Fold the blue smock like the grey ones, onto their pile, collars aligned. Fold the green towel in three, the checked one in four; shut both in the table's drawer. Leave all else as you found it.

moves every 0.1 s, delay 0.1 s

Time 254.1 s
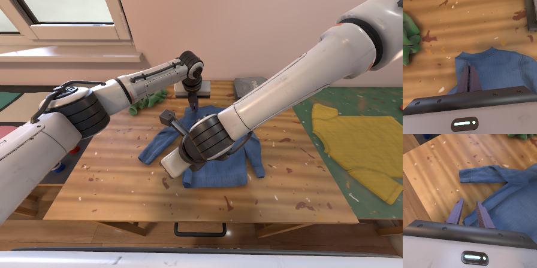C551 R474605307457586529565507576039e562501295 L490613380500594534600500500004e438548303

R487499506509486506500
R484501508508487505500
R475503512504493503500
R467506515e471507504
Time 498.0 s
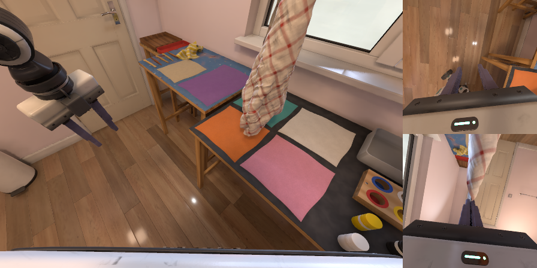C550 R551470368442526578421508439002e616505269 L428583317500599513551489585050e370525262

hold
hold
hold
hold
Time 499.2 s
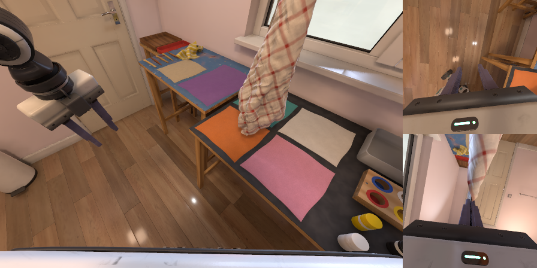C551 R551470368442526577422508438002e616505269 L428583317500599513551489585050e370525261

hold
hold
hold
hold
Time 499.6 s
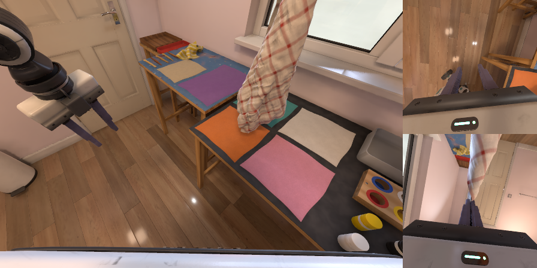C551 R551470368442526577422508438002e616505269 L428583317500599513551489585050e370525261

hold
hold
hold
hold
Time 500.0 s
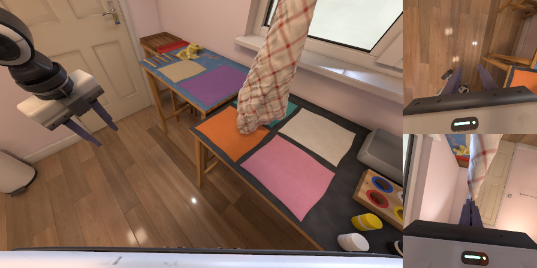C551 R551470368442526577422508438002e616505269 L428583317500599513551489585050e370525261

hold
hold
hold
hold
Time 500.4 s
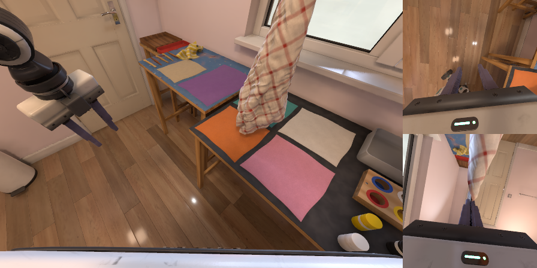C551 R551470368442526577422508438002e616505269 L428583317500599513551489585050e370525261

hold
hold
hold
hold
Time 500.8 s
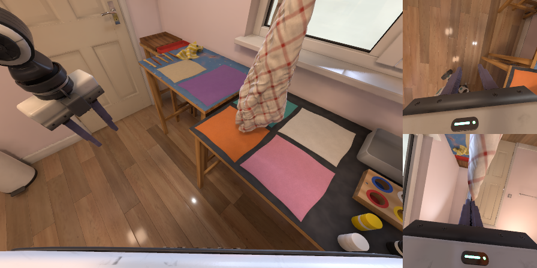C551 R551470368442526577422508438002e616505269 L428583317500599513551489585050e370525261

hold
hold
hold
hold
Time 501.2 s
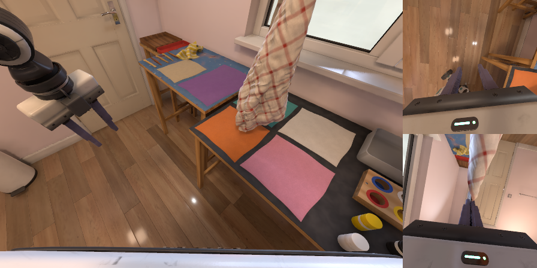C551 R551470368442526577422508438002e616505269 L428583317500599513551489585050e370525261

hold
hold
hold
hold
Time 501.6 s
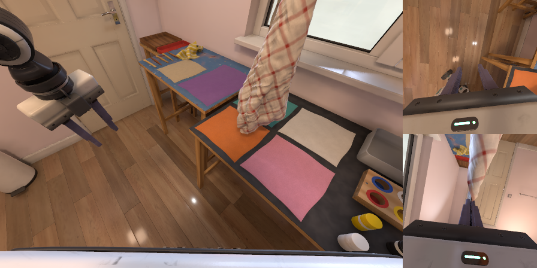C551 R551470368442526577422508438002e616505269 L428583317500599513551489585050e370525261

hold
R499497499
R498493499501500500500
R496489498e497493499
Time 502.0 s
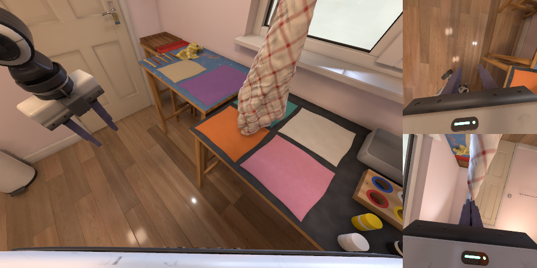C551 R551469368442526577422508438002e616505269 L428583317500599513551489585050e370525261

R495486498501500501500e496491499
R494481497
R492479496502500501500 L499500500
R489477494 L498500500
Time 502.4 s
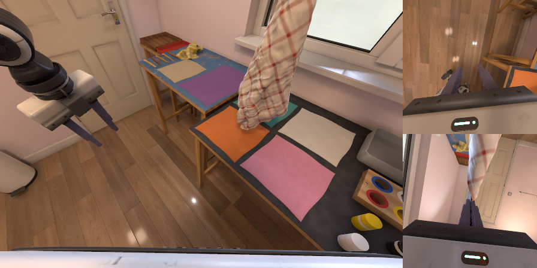C551 R549462367442524577422508438002e613502270 L428583317500599513551489585050e370525261

R486478492502500502500 L496500500
R482480490502499502500 L494500500
R477484489502496501500 L492500499
R474489487501494500500 L490499499
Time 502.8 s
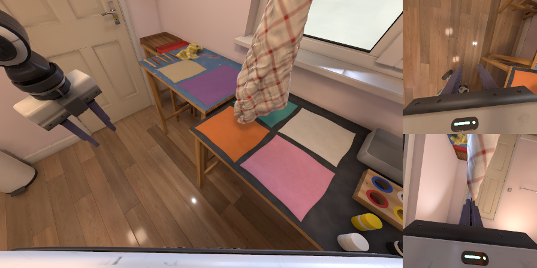C550 R542453363440520577422508438002e610497270 L426583317500599513551489585050e369525260

R472493485501493501500 L488499500
R470495484501493501500e496495501 L487499500
R469497484501493500500 L486500500
R468498483501493500500 L486500500
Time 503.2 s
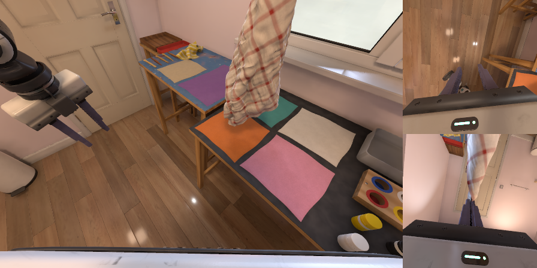C551 R529451357432519571429509430002e607495272 L421583317500599514551488585050e367526257

R468499484500493501500 L486500499
R469499484500493501500 L486499499
R468499483501493501500 L486499499
R468500482500493501500 L486499500501502497500
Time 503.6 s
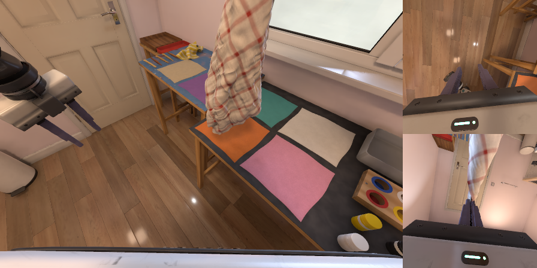C551 R515450350425518564436509423002e604494274 L415583316500599514551488585050e365527252

R469502483499492500500e492496503 L486498500503503494500
R469503482499491500500 L486498499504505491500
R469504481499490500500 L486498499505507489500
R469506482498490500500 L487498499506508488500
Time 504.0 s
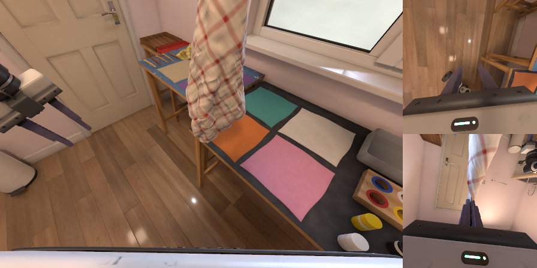C550 R502451342418518554446507416002e601493276 L409582316511598518554479581050e363530243

R470507483498490500500 L487498499506507488500
R471508482498490500500 L488497499506507488500
R472510483498491500500 L488497499506507488500
R474513484498491499500 L489497499506507488500
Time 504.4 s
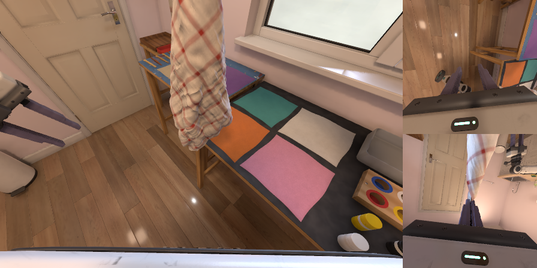C550 R489454334411520541459505409002e596494280 L403581316531592524558462572050e361533230

R475517485499491498500e492503507 L490498500505506488496
R479521487499492497500 L492498501502504490500
R482524488498493496500 L494498501500502492494
R484527489498494495500 L496498501500501492500
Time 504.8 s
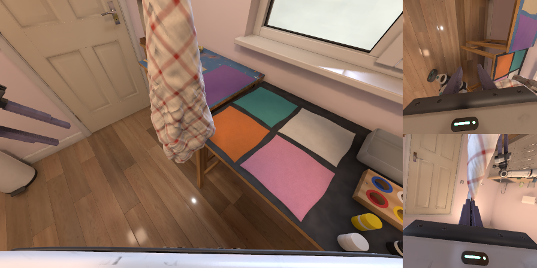C550 R478462328408524530470504405002e592496284 L399580316548584526555448565044e361535224

R486528490499494495500 L497499501500501492500
R488525491499494496500 L497499501500501493500
R489522493499495496500 L498499501500500494496
R491519495499496497500 L498499501500500495500
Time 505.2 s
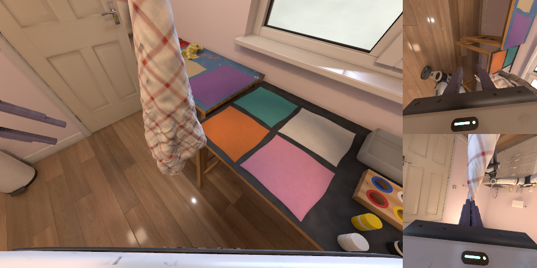C551 R472474324407531521479504402002e590499287 L397579316557578525550442565040e361535224

R493516495499497498500 L498499500500501496500
R495511496499498498500
R497508498500498498500e499499500 L500500500500500498500
hold
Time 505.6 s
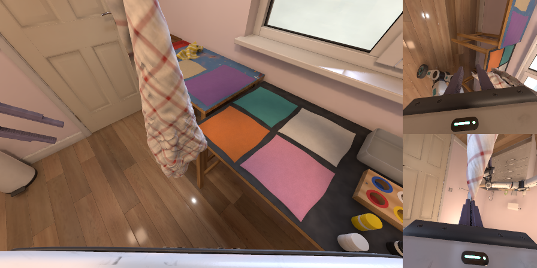C551 R469480322408534517483503402002e589501289 L397579316561575525547440564040e361535225

L499500500
hold
hold
R500500499
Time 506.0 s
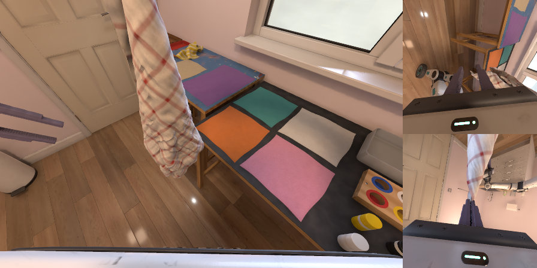C551 R469480322408535516484504401002e589501288 L397579316562574525546439565040e361535225

hold
hold
hold
hold
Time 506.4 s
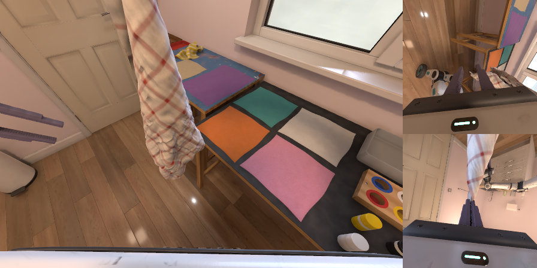C551 R469481321408534517484504401002e589501288 L397579316562574525547439564040e361535225

hold
hold
hold
hold
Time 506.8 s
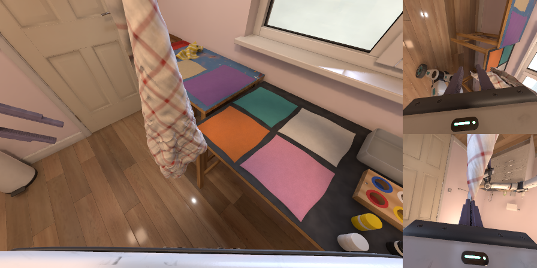C551 R469481321408534517484504401002e589501288 L397579316562574525547439564040e361535225

hold
hold
hold
hold
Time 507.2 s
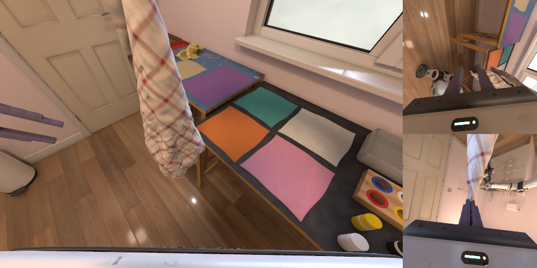C551 R469481321408534517484504401002e589501288 L397579316562574525547439564040e361535225

hold
hold
hold
hold
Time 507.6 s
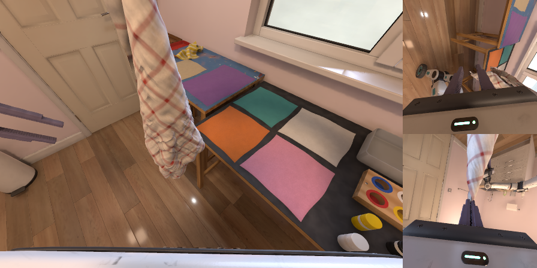C551 R469481321408534517484504401002e589501288 L397579316562574525547439564040e361535225

hold
hold
hold
hold
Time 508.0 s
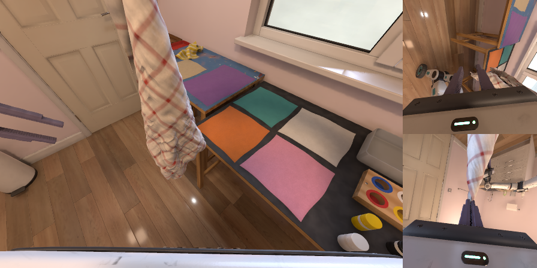C551 R469481321408534517484504401002e589501288 L397579316562574525547439564040e361535225

hold
hold
hold
hold
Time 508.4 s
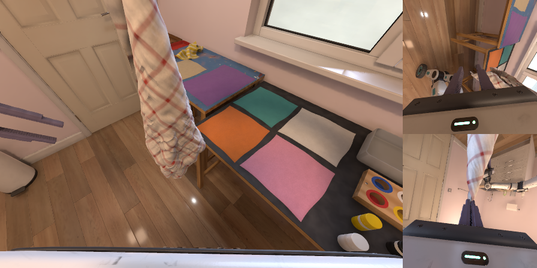C551 R469481321408534517484504401002e589501288 L397579316562574525547439564040e361535225

hold
hold
hold
hold
hold
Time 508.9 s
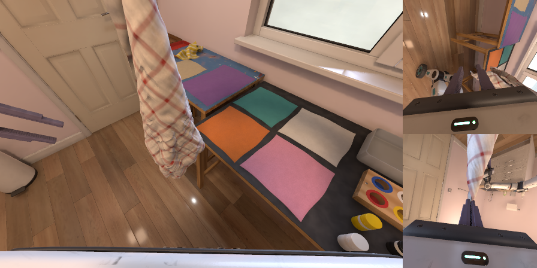C551 R469481321408534517484504401002e589501288 L397579316562574525547439564040e361535225

hold
hold
hold
hold
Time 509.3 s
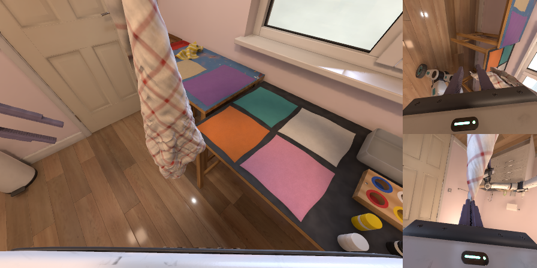C551 R469481321408534517484504401002e589501288 L397579316562574525547439564040e361535225

L501500501
L505498502498501500500
L510496503495502499497
L516494506493502499500
L522493508491503498500
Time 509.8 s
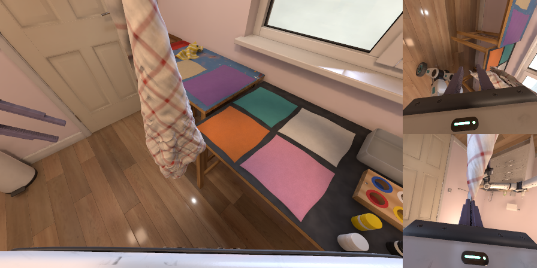C550 R469481321408534517484504401002e589501288 L399578317563575521547441566040e361534228

L528491509488504497500
L531489511486504497497
L533488512485505497500e512487545
L534488512485505497500
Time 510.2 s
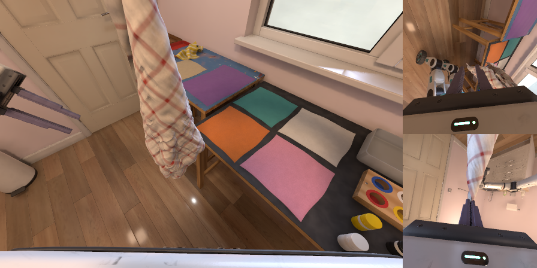C550 R469481321408534517484504401002e589501288 L410574321566575505549452573034e363532243

L533488512486504497500
L533489512486504497496
L533489512486505497500
L534489511486505497500
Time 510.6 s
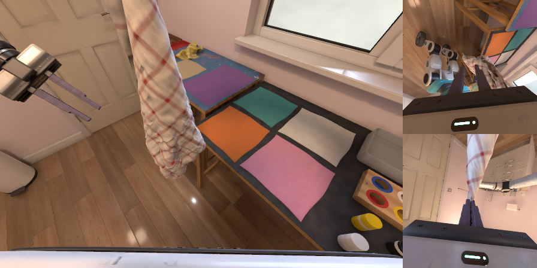C550 R469480321408535517484504401002e589501288 L425569326569570484552466578030e370527263

L534490511486504496500
L534493510486504497497
L534497508487505500500e536498535
L534499506488505503500e538497533
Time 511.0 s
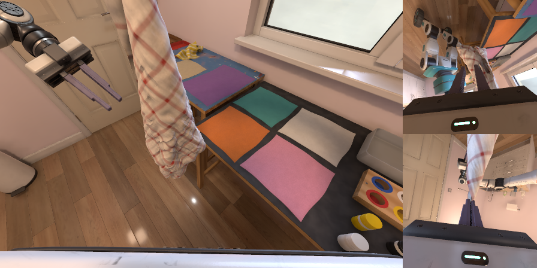C550 R469480321408535517484504401002e589501288 L440565331571561464557481580027e383527281

L531501504490505503500e535501526
L526503503493504503500
L519504502495503503500
L514503501496502502500
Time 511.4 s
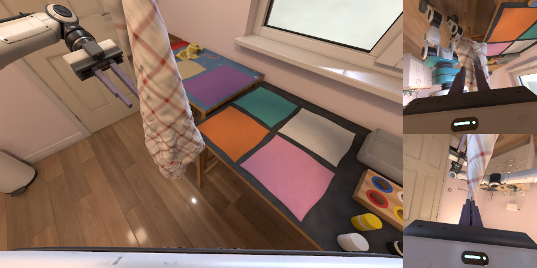C551 R469481321408534517484504401002e589501288 L453565333565557450563496577027e399527293

L507501501
L502500500
hold
hold
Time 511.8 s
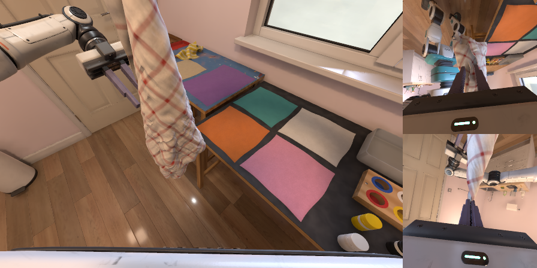C551 R469481321408534517484504401002e589501288 L457566334563556447565500576027e403528295

hold
hold
L499500501
hold
hold
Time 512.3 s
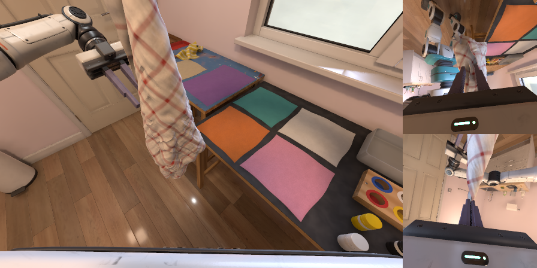C550 R469481321408534517484504401002e589501288 L457566334563556447564500576027e403528295

hold
L502501499
L503502498
L505504496
L506506494
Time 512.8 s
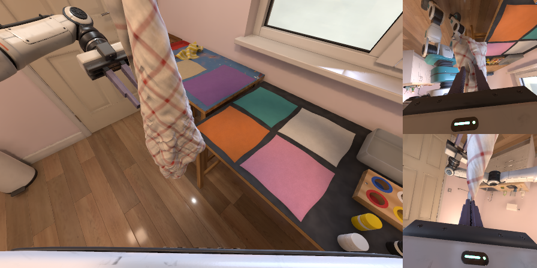C551 R469481321408534517484504401002e589501288 L458566333563556447565500576027e403528295

L507506493499500500500
L508506493
L509507493
L508507494
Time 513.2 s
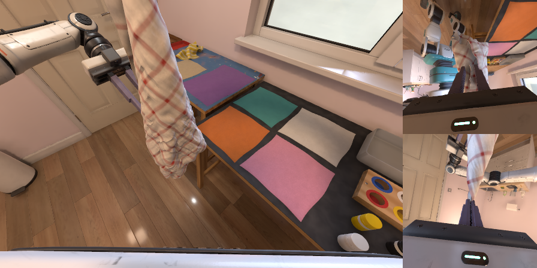C551 R469481321408534517484504401002e589501288 L461569331563556446565501576027e400529294

L507507494
L507506494e497499499
L506505496
L504503497
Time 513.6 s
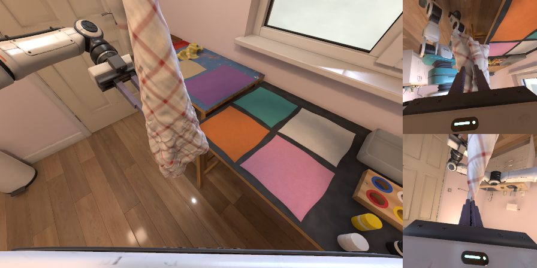C551 R469481321408534517484504401002e589501288 L465572328563556446565501576027e398529293

L501501498500500499497
L500500499
hold
L500500500500500500509
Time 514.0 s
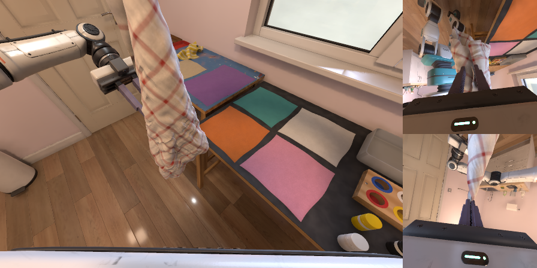C551 R469481321408534517484504401002e589501288 L465573327563556446565500576025e398530292

hold
L500500500
hold
hold
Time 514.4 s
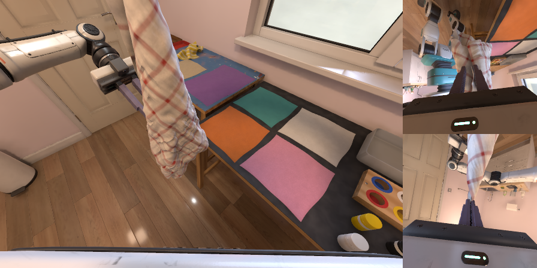C551 R469481321408534517484504401002e589501288 L465573327563556446565500576024e398530292

hold
hold
hold
hold
hold
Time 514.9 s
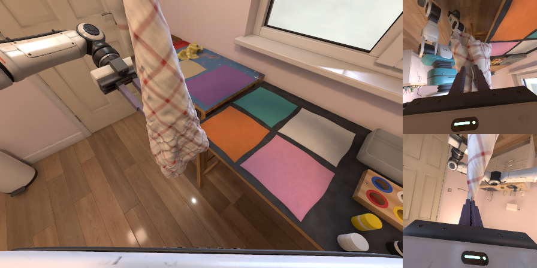C551 R469481321408534517484504401002e589501288 L465573327563556446565500576026e398530292

hold
hold
hold
hold
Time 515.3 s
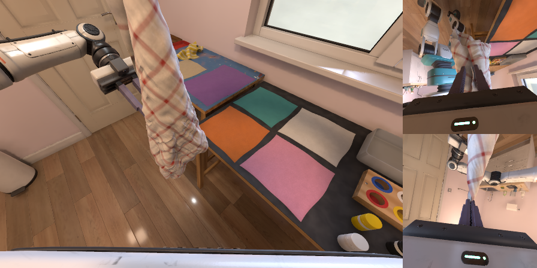C551 R469481321408534517484504401002e589501288 L465573327563556446565500576026e398530292

hold
L501500499500500500494
L502499498500500500490
L502499498
L502499498500500500497
L502499498
